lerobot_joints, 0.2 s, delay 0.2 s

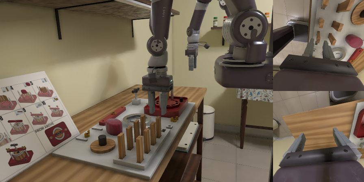R joints 43 23 20 108 0 29 -43, 323 -432 1029, 0 0 -100, 0 100 0, 94. L joints 19 17 34 120 2 8 -111, 316 274 978, 1 0 -100, 100 -1 1, 32. Torso joints 815. Base. Camera 80 936 1222, 42 -88 -24, -91 -42 -5
{"right_j1.pos": 42.9, "right_j2.pos": 23.4, "right_j3.pos": 20.5, "right_j4.pos": 107.6, "right_j5.pos": 0.0, "right_j6.pos": 28.6, "right_j7.pos": -42.9, "right_grip.pos": 100, "left_j1.pos": 18.6, "left_j2.pos": 16.7, "left_j3.pos": 34.0, "left_j4.pos": 120.5, "left_j5.pos": 2.1, "left_j6.pos": 8.3, "left_j7.pos": -111.1, "left_grip.pos": 34, "t1.pos": 815.0, "forward.pos": 0.0, "left.pos": 0.0, "turn_left.pos": 0.0}

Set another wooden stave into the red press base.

{"right_j1.pos": 42.9, "right_j2.pos": 23.3, "right_j3.pos": 20.5, "right_j4.pos": 107.7, "right_j5.pos": -0.1, "right_j6.pos": 28.5, "right_j7.pos": -42.8, "right_grip.pos": 100, "left_j1.pos": 19.1, "left_j2.pos": 17.2, "left_j3.pos": 34.4, "left_j4.pos": 120.0, "left_j5.pos": -1.2, "left_j6.pos": 7.7, "left_j7.pos": -108.2, "left_grip.pos": 34, "t1.pos": 815.0, "forward.pos": 0.1, "left.pos": -0.1, "turn_left.pos": 0.0}
